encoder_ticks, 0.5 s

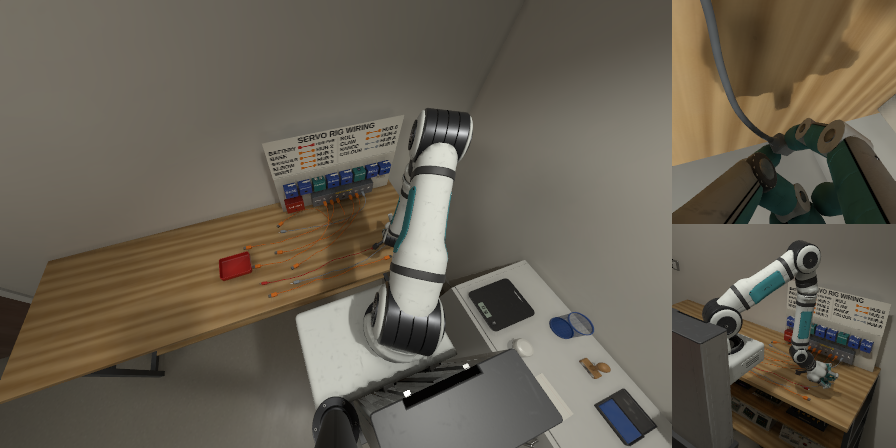R joints 32 51 132 10 -44 1, 450 -278 78, 48 -44 -76, 56 -51 65, 38, tips 0 28 100, 13 -3 146, 16 22 108, -15 20 107, -11 -2 145. Torso joints 875. Camera 9 161 950, 53 -18 -83, -33 -95 0
2410,2626,3553,2163,1548,2057,38,0,28,100,13,-3,146,16,22,108,-15,20,107,-11,-2,145,875

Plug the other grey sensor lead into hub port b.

2447,2668,3314,1660,1724,2186,38,0,28,100,3,-2,141,16,22,108,-15,21,107,-3,-1,140,875
